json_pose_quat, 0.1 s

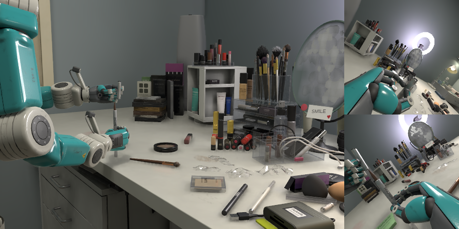R 345 -73 811, 57 82 0, 82 -57 0, 5, tips 10 22 82, 16 37 82, 5 37 83, -6 28 38, -14 27 34. L 375 -58 911, -1 -100 2, -100 1 -4, 1, tips 12 -21 72, 13 -35 73, 4 -29 44, -6 -28 39, -14 -27 35. Camera -259 -785 1008, 75 64 -16, 65 -76 0
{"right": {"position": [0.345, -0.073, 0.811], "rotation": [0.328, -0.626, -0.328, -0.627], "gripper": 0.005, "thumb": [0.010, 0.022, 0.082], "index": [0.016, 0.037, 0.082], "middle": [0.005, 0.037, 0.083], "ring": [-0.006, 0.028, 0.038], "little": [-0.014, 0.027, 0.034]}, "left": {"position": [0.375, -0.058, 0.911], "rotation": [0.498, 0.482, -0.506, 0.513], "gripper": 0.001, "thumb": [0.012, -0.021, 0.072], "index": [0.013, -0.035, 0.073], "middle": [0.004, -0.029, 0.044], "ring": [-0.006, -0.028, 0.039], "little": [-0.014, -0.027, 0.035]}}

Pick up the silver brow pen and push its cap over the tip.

{"right": {"rotation": [0.328, -0.627, -0.328, -0.626], "gripper": 0.000, "thumb": [0.008, 0.030, 0.079], "index": [0.014, 0.033, 0.081], "middle": [0.004, 0.034, 0.081], "ring": [-0.007, 0.028, 0.038]}, "left": {"position": [0.360, -0.064, 0.911], "rotation": [0.496, 0.470, -0.508, 0.525], "gripper": 0.000, "thumb": [0.012, -0.025, 0.070], "index": [0.013, -0.031, 0.070], "ring": [-0.006, -0.028, 0.038]}}
